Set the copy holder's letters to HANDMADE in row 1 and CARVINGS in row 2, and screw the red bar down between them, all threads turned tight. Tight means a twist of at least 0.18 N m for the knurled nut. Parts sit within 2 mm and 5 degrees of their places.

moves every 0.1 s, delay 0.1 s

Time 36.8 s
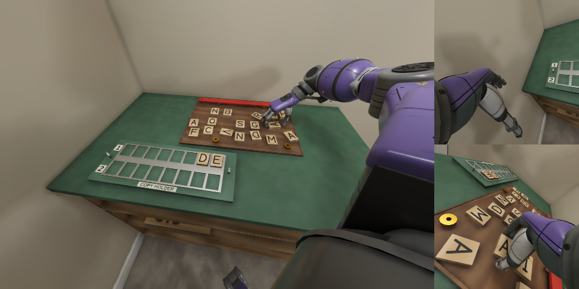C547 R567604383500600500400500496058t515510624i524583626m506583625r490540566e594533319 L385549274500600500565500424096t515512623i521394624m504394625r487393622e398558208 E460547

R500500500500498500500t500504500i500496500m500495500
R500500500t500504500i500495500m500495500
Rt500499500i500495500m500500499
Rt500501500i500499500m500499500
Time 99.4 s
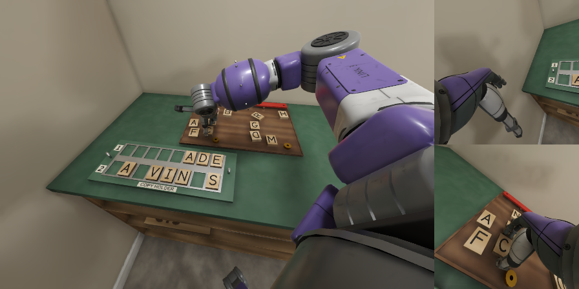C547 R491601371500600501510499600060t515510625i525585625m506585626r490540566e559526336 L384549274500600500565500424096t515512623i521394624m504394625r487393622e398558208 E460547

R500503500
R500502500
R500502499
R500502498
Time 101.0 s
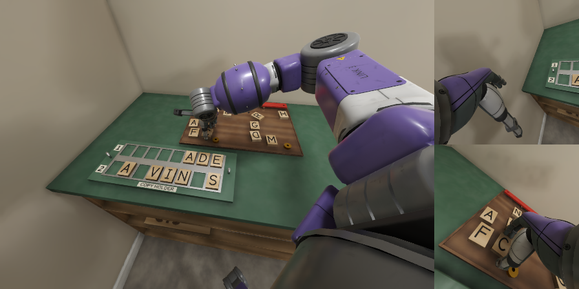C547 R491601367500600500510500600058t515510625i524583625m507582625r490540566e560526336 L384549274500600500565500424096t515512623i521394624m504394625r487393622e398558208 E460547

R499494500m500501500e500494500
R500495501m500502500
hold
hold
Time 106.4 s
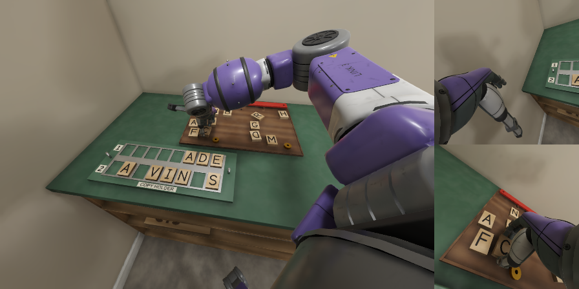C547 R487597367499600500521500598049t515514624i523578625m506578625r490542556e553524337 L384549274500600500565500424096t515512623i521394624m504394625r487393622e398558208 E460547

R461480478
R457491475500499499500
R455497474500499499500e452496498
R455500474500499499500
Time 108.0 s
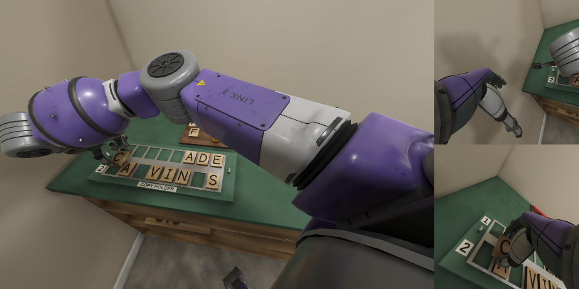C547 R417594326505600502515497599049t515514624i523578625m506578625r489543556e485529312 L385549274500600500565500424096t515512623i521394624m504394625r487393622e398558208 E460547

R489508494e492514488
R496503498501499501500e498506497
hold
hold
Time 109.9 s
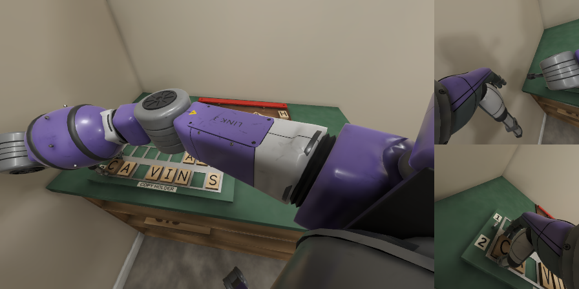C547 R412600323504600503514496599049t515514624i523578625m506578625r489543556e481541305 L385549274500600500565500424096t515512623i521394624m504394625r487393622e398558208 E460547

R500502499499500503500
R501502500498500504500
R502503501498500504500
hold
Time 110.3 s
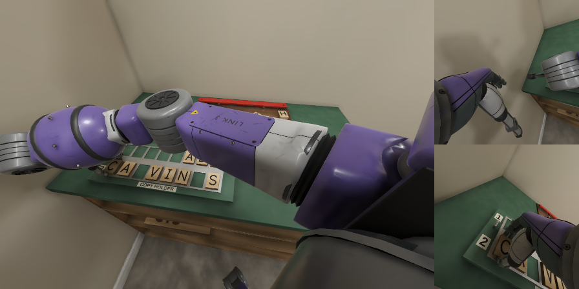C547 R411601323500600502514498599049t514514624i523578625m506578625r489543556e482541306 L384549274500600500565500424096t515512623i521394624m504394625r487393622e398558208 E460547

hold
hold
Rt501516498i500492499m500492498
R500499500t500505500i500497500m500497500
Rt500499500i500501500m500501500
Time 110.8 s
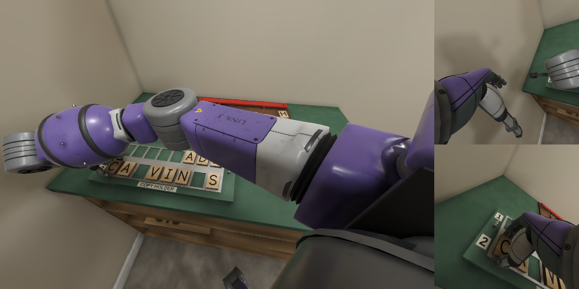C547 R412602323498600501514499599049t514514624i524578625m506578625r489543556e483542308 L385549274500600500565500424096t515512623i521394624m504394625r487393622e398558208 E460547

R500498500t500499500
R500495500t500499500i500502500m500502500
R501490502500499500500t500498500i500502500m500502500
R506482506500495500500t500496500i500505500m500505500r500499502
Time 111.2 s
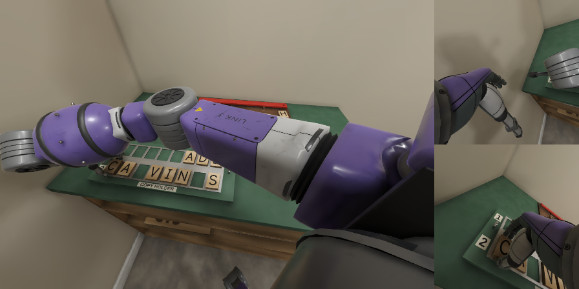C547 R412600323498600501514499599053t514512624i524580626m506580625r489543556e483541308 L385549274500600500565500424096t515512623i521394624m504394625r487393622e398558208 E460547

R513476513500490500500t501497500r500499505
R522480522500484500500t501499500r501499505
R529488530500478500500r501499506
R533495534499474500500r500499505
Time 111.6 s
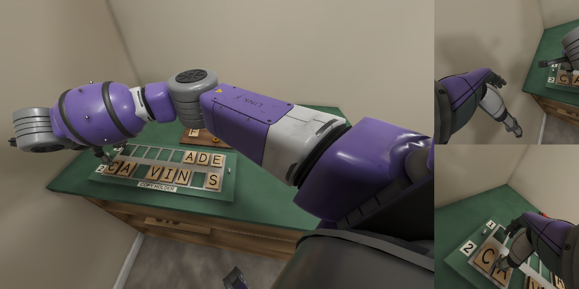C547 R419592330498600501496499600061t515509624i524584626m506584625r490541561e492536318 L385549274500600500565500424096t515512623i521394624m504394625r487393622e398558208 E460547

R536498536499472500500r500499504e561493535
R537499536500472500500e562493528
R536500536500472500500r500500501e561495521
R535500536499472500500r500500501e558497515
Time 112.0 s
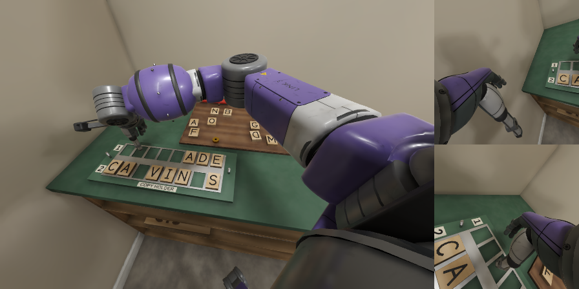C547 R433591345498600501457499590060t515509624i524584626m506584625r490540565e517534333 L384549274500600500565500424096t515512623i521394624m504394625r487393622e398558208 E460547

R537501537499472500500e556497510
R536499536500473500500e549497505
R537499537500472500500e544497501
R536500536500472500500
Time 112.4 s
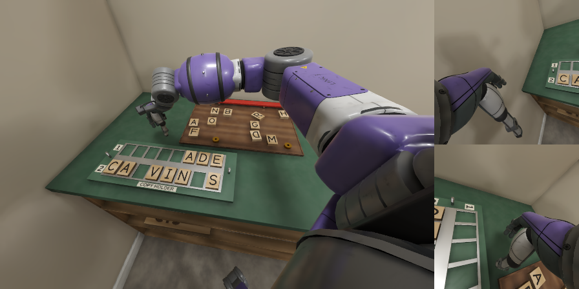C547 R448591360499600499425500566060t515509624i524584626m506584625r490540566e540532337 L385549274500600500565500424096t515512623i521394624m504394625r487393622e398557208 E460547

R536501537500471500500
R536505536501471500500
R535508536501472500500
R532513532501475500500
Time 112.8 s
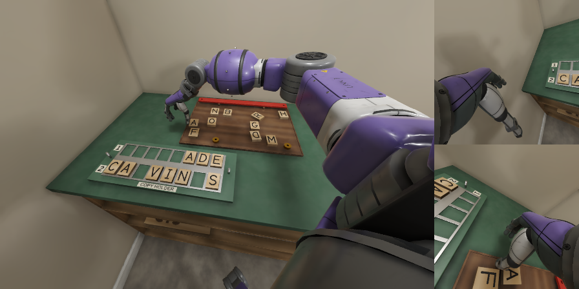C547 R464592376500600499405500531060t515509624i524584626m506584625r490540566e552534337 L384549274500600500565500424096t515512623i521394624m504394625r487393622e398558208 E460547

R526516526500478500500
R517514516500485500500
R509509508501492500500
R503503503501497500500
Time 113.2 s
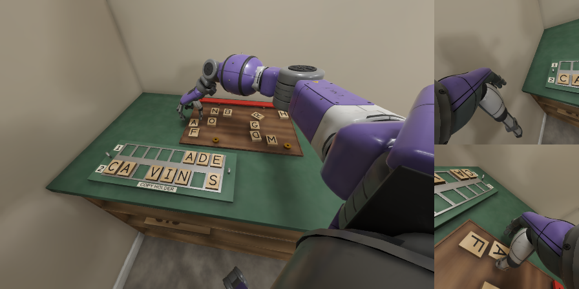C547 R474598386500600499400500504060t515509624i524584626m506584625r490540566e549541336 L384549274500600500565500424096t515512623i521394624m504394625r487393622e398558208 E460547

R501500501
R500500500
hold
hold
R500502500t500505500i500495500m500495500
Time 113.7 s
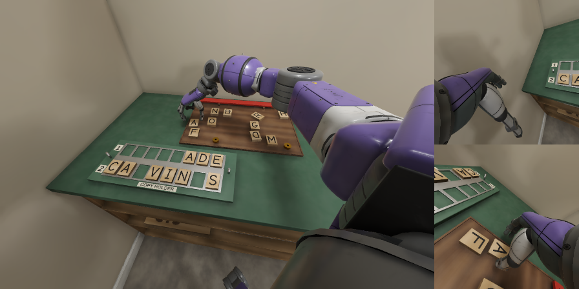C547 R474599386500600500400500503060t515509624i524584626m506584625r490540566e549541336 L384549274500600500565500424096t515512623i521394624m504394625r487393622e398558208 E460547

R500505500500499500500
R501510500500498500500t500505500i500495500m500495500
R501513500500497500500i500499500m500498500
R501512499t501509499i500496499m500495499r500500498
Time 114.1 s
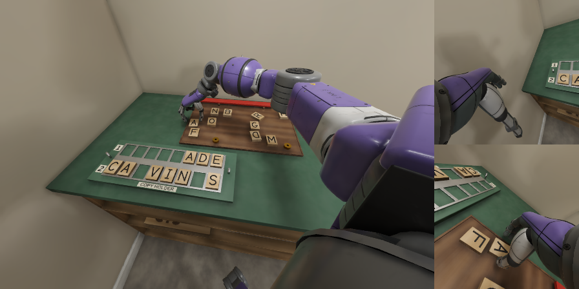C547 R474601386500600500400500502051t515514624i524580626m506580625r490540566e548542336 L384549274500600500565500424096t515512623i521394624m504394625r487393622e398558208 E460547

R500507499t500501500i500499500m500499500r501500500
Rr500500501
R500501500r500500501
Rm500501500
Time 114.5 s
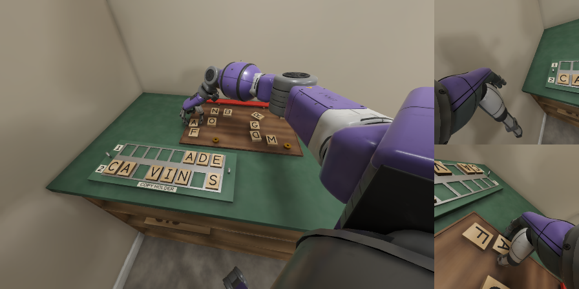C547 R474604386500600500400500500047t515516624i524578626m506578625r490540566e547544336 L384549274500600500565500424096t515512623i521394624m504394625r487393622e398558208 E460547

hold
Rt500503500i500497500m500497500
Rt500505500i500495500m500495500
R500500500500501500500t500505500i500495500m500495500
R500500500500502500500t500505500i500494500m500495500
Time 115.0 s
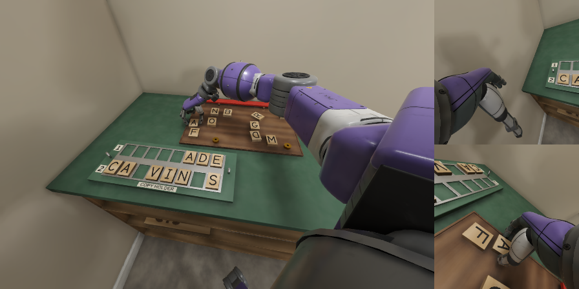C547 R474604386500600500400500500041t515519625i524575626m506574625r490540566e547544336 L384549274500600500565500424096t515512623i521394624m504394625r487393622e398558208 E460547

R500500500500503500500t500504500i500494500m500495500
Rt500501500i500499500m500499500
Rt501508498i499497499m500497499r500500499
Rt501517496i499493498m500494497r500500497
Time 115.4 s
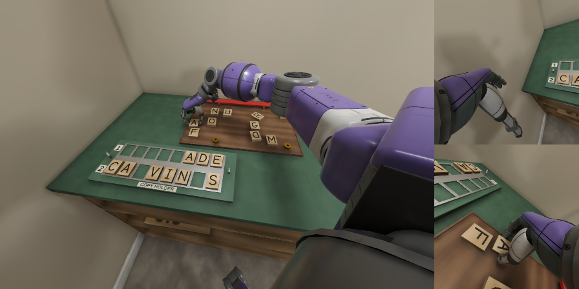C547 R474604386500600500400500503038t515519625i524572626m506572626r490540566e548543336 L384549274500600500565500424096t515512623i521394624m504394625r487393622e398558208 E460547

Rt502522495i499490498m499491497
R500499500t501520495i499490498r500500497
R500496500t502520495i499489497m499490497r500500497
R498491498m500490497r500500497e502492502
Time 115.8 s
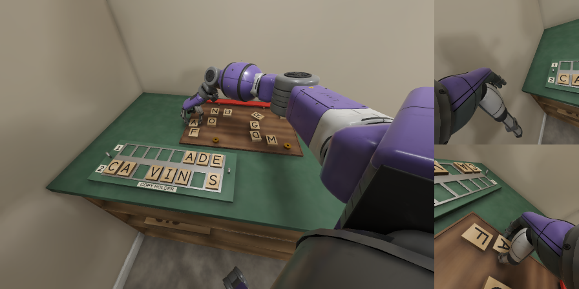C547 R474604386500600500400500503035t515522624i523572625m506572625r490540563e548543336 L384549274500600500565500424096t515512623i521394624m504394625r487393622e398558208 E460547

R492480493r500500497
R485471487500501500500
R476472479500502501500i499489498r500501497
R470481472501502501500
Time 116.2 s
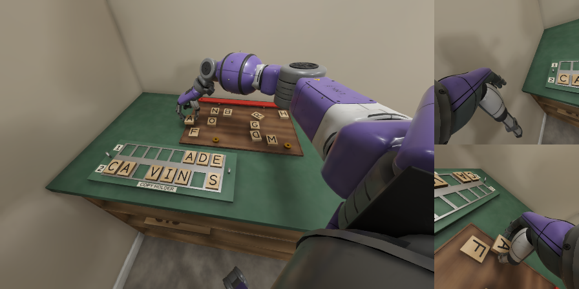C547 R470595382500600500400500504035t515522624i524571625m506571625r490540559e550539337 L385549274500600500565500424096t515512623i521394624m504394625r487393622e398558208 E460547

R466490469501502501500
R465496468500502501500t501520495r500501498e490493501
R464500466500503501500e487493501
R464500466501503501500e483495501
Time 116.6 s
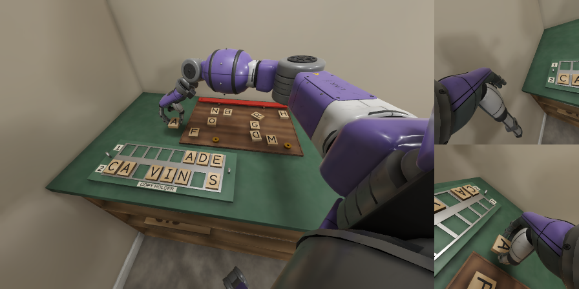C547 R456591369498600501400498507035t515522624i524571625m506571625r490542556e548536337 L385549274500600500565500424096t515512623i521394624m504394625r487393622e398558208 E460547

R464500467501502501500e481497500
R464500467500502501500e477497500
R464503467500503501500e475498499
R465506469501503502500e474500498
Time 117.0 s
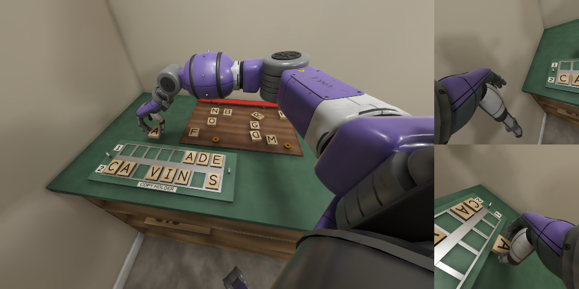C547 R440591354497600502401497511035t515522624i524571625m506571625r490542556e539534337 L385549274500600500565500424096t515512623i521394624m504394625r487393622e398558208 E460547

R468510471
R474515475501502501500
R482512483
R491507491
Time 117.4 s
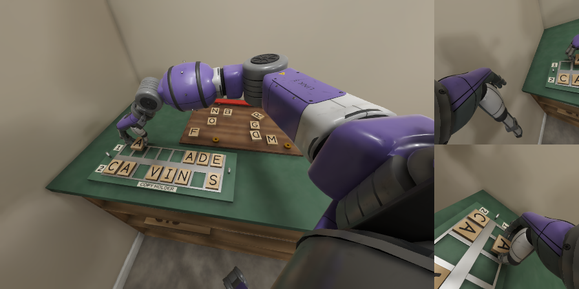C547 R428596343495600504401495514035t515522624i524571625m506571625r490542556e529535336 L385549274500600500565500424096t515512623i521394624m504394625r487393622e398558208 E460547

R497503498
hold
hold
R500500500
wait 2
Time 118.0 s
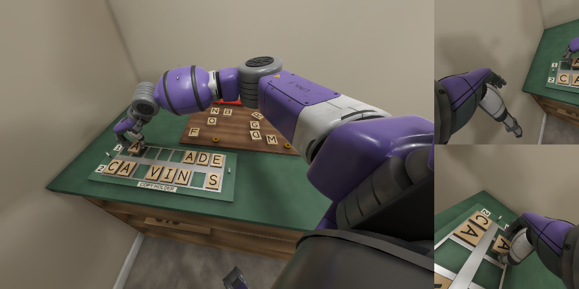C547 R426597342495600504401495514035t515522624i524571625m506571625r490542556e526536335 L385549274500600500565500424096t515512623i521394624m504394625r487393622e398558208 E460547

hold
R502503498
R504507497500499501500
R503509498
R501508499
R500505500
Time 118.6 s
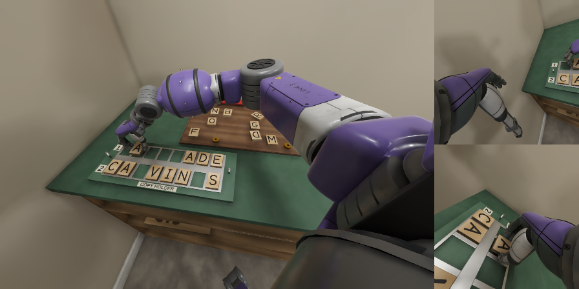C547 R428599341494600504401494513035t515522624i524571625m506571625r490542556e527537335 L385549274500600500565500424096t515512623i521394624m504394625r487393622e398558208 E460547

R500503500
hold
Rt503520495r500501500
R501501498
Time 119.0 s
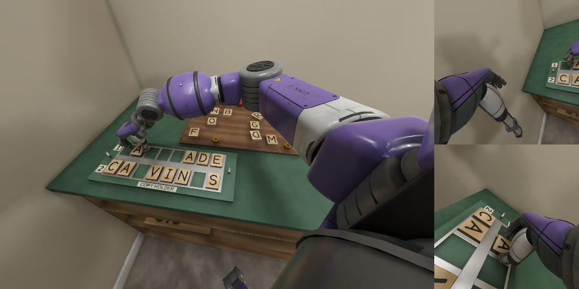C547 R428601341494600504401494513035t515522624i524571625m506571625r490542556e527538335 L385549274500600500565500424096t515512623i521394624m504394625r487393622e398558208 E460547

R502501497
R501501498499500499500
R500501499498500498500
R499502500497500497500
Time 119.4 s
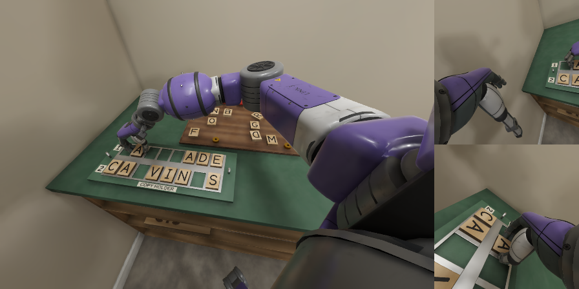C547 R428601340494600503401494513035t515522624i524572625m506572625r490543556e528538335 L385549274500600500565500424096t515512623i521394624m504394625r487393622e398558208 E460547

R499503501497500497500
R499502501498500498500
hold
hold
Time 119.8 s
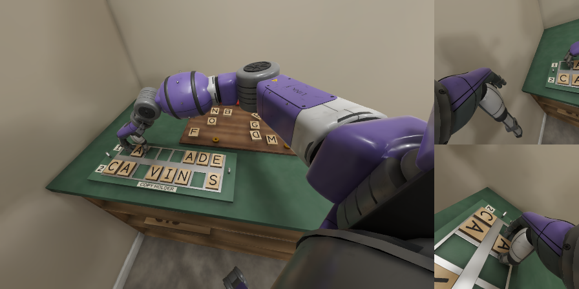C547 R428602341498600500401498513035t515522624i524571625m506571625r490543556e525538335 L385549274500600500565500424096t515512623i521394624m504394625r487393622e398558208 E460547

Rt502515497i499492498m500493498
R500500500t501505499i500497499m500497499
R500499500t500499500i500501500m500501500
R500498500t500499500i500501500m500501500
R500495500t500499500i500502500m500502500
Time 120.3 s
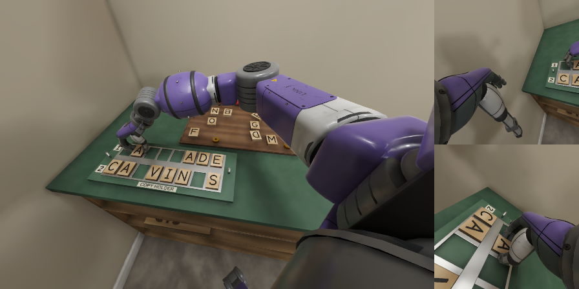C547 R428602341498600500401498513037t515520624i524572625m507572625r490543556e525538335 L385549274500600500565500424096t515512623i521394624m504394625r487393622e398558208 E460547

R503490502500501500500t500498500i500502500m500502500e502491502
R511482506500502500500t500495500i500506500m500505500r500499502
R521475511500503500500t500489500i500510500m500510500r500499505
R534479516500505500500i500510500m500510500r500497506
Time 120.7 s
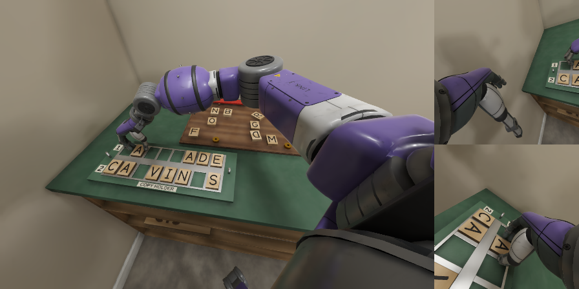C547 R430597342498600500401498514043t515518624i524576625m507575625r490543556e528535336 L385549274500600500565500424096t515512623i521394624m504394625r487393622e398558208 E460547

R545488521500507499500r500498506
R550495523499508499500r500499505e547494501
R551498524499508500500e547494498
R551500525500508500500r500500502
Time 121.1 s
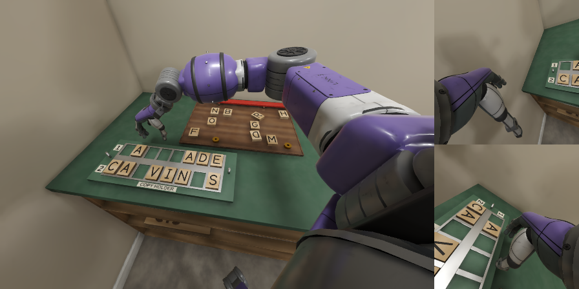C547 R447591350499600500403499524062t515509624i524585625m507585625r490540564e544532337 L385549274500600500565500424096t515512623i521394624m504394625r487393622e398558208 E460547

R552501524500508499500
R552500524500508499500r500500501
R551500524500508499500
R550500524500508499500
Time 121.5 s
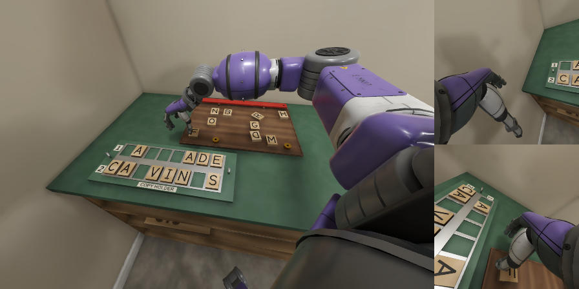C547 R468591360499600500406499535062t515508624i524585625m507585625r490540566e563531335 L384549274500600500565500424096t515512623i521394624m504394625r487393622e398558208 E460547

R550500524500508500500
R552500525500508500500
R552500525499509500500
R551500524500509500500
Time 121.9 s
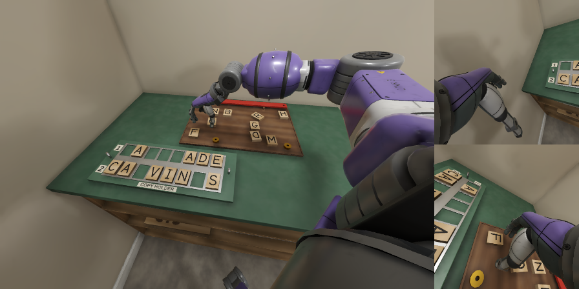C547 R490592371499600500411499546062t515508624i524585625m507585625r490540566e579532329 L384549274500600500565500424096t515512623i521394624m504394625r487393622e398558208 E460547

R551501524500508499500
R552500525500508499500
R551499525500508500500
R551500524500508500500
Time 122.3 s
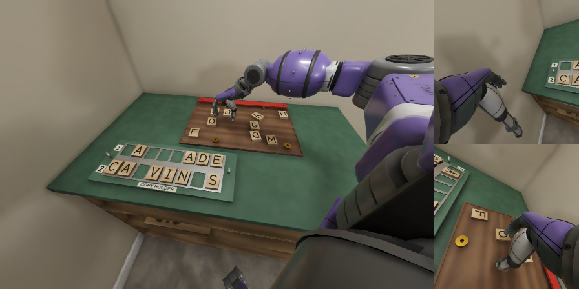C547 R512591381499600500418499557062t515508624i524585625m507585625r490540566e589531322 L384549274500600500565500424096t515512623i521394624m504394625r487393622e398558208 E460547

R552501524500508499500
R550504523500508499500
R551508524500508500500
R545513522500507500500
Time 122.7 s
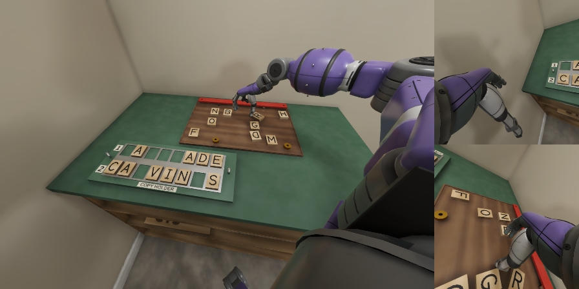C547 R533592392500600500425500566062t515508624i524585625m507585625r490540566e595531318 L384549274500600500565500424096t515512623i521394624m504394625r487393622e398558208 E460547

R539516519500506499500
R524513512500504499500
R512508506
R505504502500501500500
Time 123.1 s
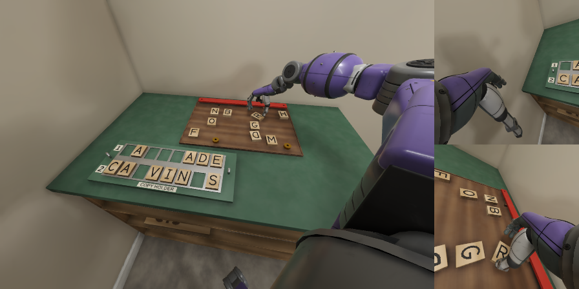C547 R549598399500600499431500572062t515508624i524585625m507585625r490540566e595531318 L384549274500600500565500424096t515512623i521394624m504394625r487393622e398558208 E460547

hold
hold
hold
hold
R500502500
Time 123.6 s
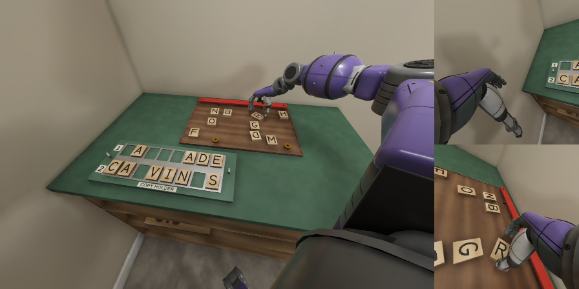C547 R551599400500600499431500573062t515508624i524585625m507585625r490540566e595532318 L384549274500600500565500424096t515512623i521394624m504394625r487393622e398558208 E460547

R500505500
R501510500500499500500
R501513500500498500500
R501512500501498500500
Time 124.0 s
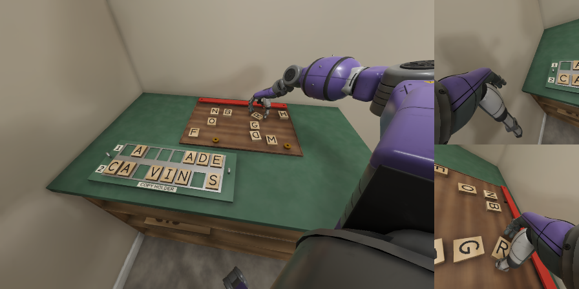C547 R551602400500600499431500572062t515508624i524585625m507585625r490540566e594532318 L384549274500600500565500424096t515512623i521394624m504394625r487393622e398558208 E460547

R500508500
hold
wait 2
Rt500506500i500495500m500495500
R500500500500502500500
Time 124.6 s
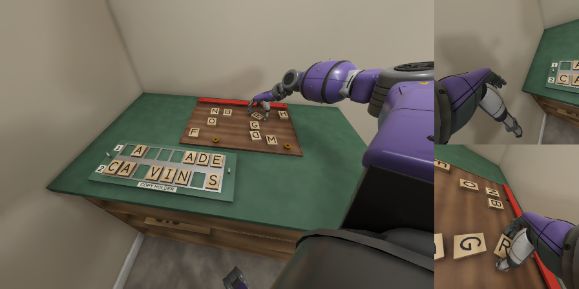C547 R551604400500600500430500571062t515508624i524585625m507585625r490540566e594533319 L384549274500600500565500424096t515512623i521394624m504394625r487393622e398558208 E460547

Ri500495500m500495500
R500500500500502500500t500504500i500495500m500495500
Rt500499500i500495500m500495500
Rt500503500i500499500m500499500
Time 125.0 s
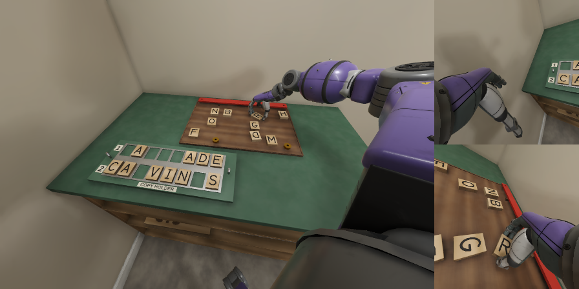C547 R551604400500600500431500573052t515513624i524580625m507580625r490540566e594533319 L384549274500600500565500424096t515512623i521394624m504394625r487393622e398558208 E460547

Rt501512499i499497500m499497499r500500498
Rt501521497i499494499m499494498r500500497
R500499500t501521497i499491499m500491498
R500496500t501521496i499488498m500489497r500500497
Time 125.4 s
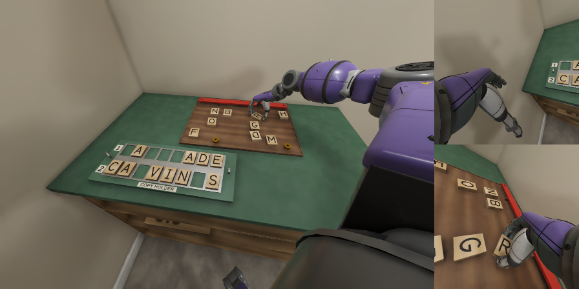C547 R551604400500600500432500573050t515515624i524579626m506579625r490540564e594533319 L384549274500600500565500424096t515512623i521394624m504394625r487393622e398558208 E460547

R498491498500501500500m500488497r500500497
R491481493500503500500
R482472487500504500500r500500497
R471473480500506500500
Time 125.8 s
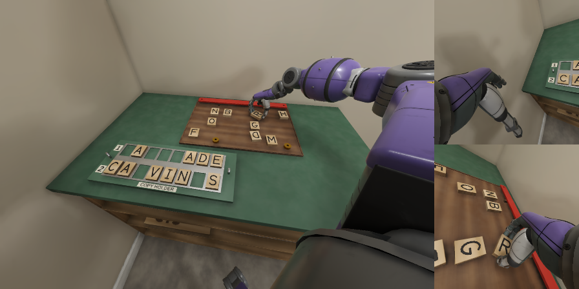C547 R549600399500600500433500574049t515515624i524579625m506578625r490540561e596532317 L384549274500600500565500424096t515512623i521394624m504394625r487393622e398558207 E460547

R462481474500508499500
R456490471500510499500m500489498r500501498
R456497470500510500500
R457500470500510500500
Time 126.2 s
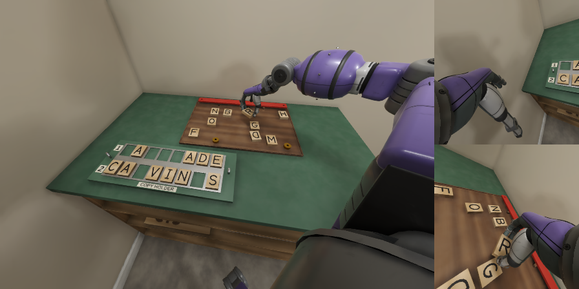C547 R532592387501600501443500582049t515515624i524578625m507578625r490541558e598530315 L384549274500600500565500424096t515512623i521394624m504394625r487393622e398558208 E460547

R457500470500510500500r500501499
R455501469500510500500
R455501469500510500500
R456500470500510500500r500501499e472506521
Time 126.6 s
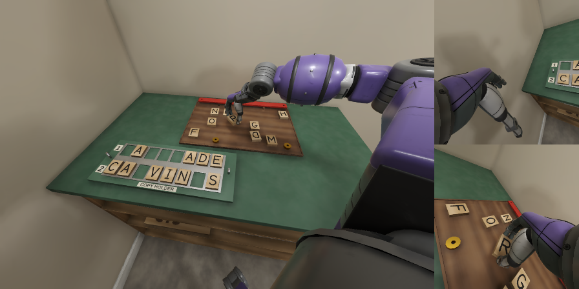C547 R514592374501600502455499589049t515515624i524578625m507578625r490542557e591532321 L384549274500600500565500424096t515512623i521394624m504394625r487393622e398558208 E460547

R457500470500510500500e468505522
R457500470500510499500e462507523
R456501470500510499500e456509523
R456500470500510500500e451509521
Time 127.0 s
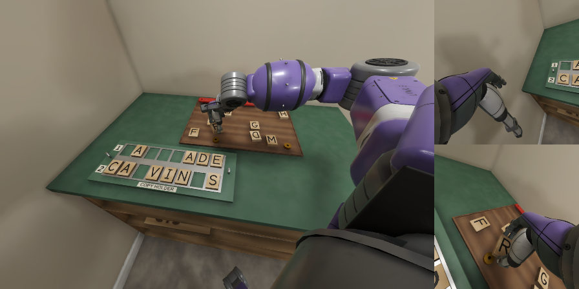C547 R496592361502600502469499595049t515515624i524578625m507578625r490543556e575535330 L384549274500600500565500424096t515512623i521394624m504394625r487393622e398558208 E460547

R456500470500509499500e447509518
R455500469501510499500e441510515
R456500470501510499500e438510510
R456501469500510499500e437510505
